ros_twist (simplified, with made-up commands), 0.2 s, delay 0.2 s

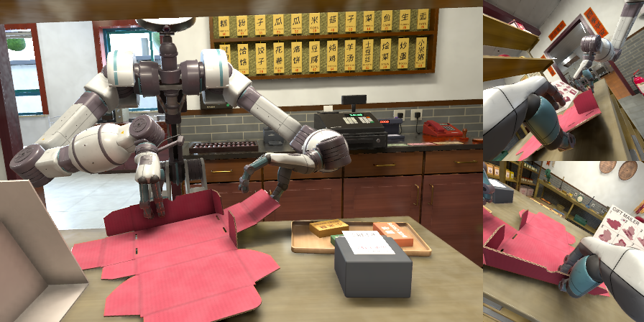R 658 -63 70, 11 7 -99, 98 -16 9, 0, tips 18 46 153, 34 60 154, 6 68 154. L 719 211 111, 11 -63 -77, -14 75 -64, 71, tips 21 -12 153, 30 -103 155, 6 -103 154. Base. Camera 1620 1 386, -96 18 -19, 19 98 -4

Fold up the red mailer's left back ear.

right_twist: {linear: {x: 0.002, y: -0.003, z: -0.066}, angular: {x: -0.04, y: -0.01, z: 0.00}}
right_gripper: {position: 0.000}
right_thumb: {thumb_x: 0.000, thumb_y: 0.000, thumb_z: 0.000}
right_index: {index_x: 0.000, index_y: 0.000, index_z: 0.000}
right_middle: {middle_x: 0.000, middle_y: 0.000, middle_z: 0.000}
left_twist: {linear: {x: 0.000, y: 0.000, z: 0.000}, angular: {x: 0.00, y: 0.00, z: 0.00}}
left_gripper: {position: 0.070}
left_thumb: {thumb_x: 0.000, thumb_y: 0.000, thumb_z: 0.000}
left_index: {index_x: 0.000, index_y: 0.000, index_z: 0.000}
left_middle: {middle_x: 0.000, middle_y: 0.000, middle_z: 0.000}
cmd_vel: {linear: {x: 0.000, y: 0.000}, angular: {z: 0.00}}
